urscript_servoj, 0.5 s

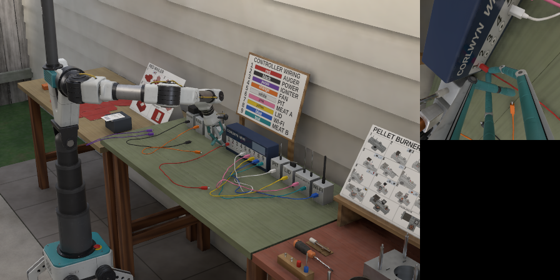R joints 92 45 -110 76 -99 51 34, 709 -250 48, 41 3 -91, -91 -6 -41, 31, tips 0 53 154, 6 -2 197, -6 -1 198. Torso joints 412. Base. Camera -788 -2753 1330, 45 80 -40, 87 -50 0
servoj([1.6030, 0.7793, -1.9118, 1.3302, -1.7219, 0.8927, 0.5871])
rq_move(210)
set_thumb([0.000, 0.053, 0.154])
set_index([0.006, -0.002, 0.197])
set_middle([-0.006, -0.001, 0.198])
set_torso([0.412])
set_base([0.000, 0.000, 0.0000])

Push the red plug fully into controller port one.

servoj([1.6088, 0.7855, -1.9297, 1.3478, -1.7383, 0.8660, 0.6113])
rq_move(193)
set_index([0.007, -0.008, 0.194])
set_middle([-0.007, -0.008, 0.194])
set_torso([0.414])
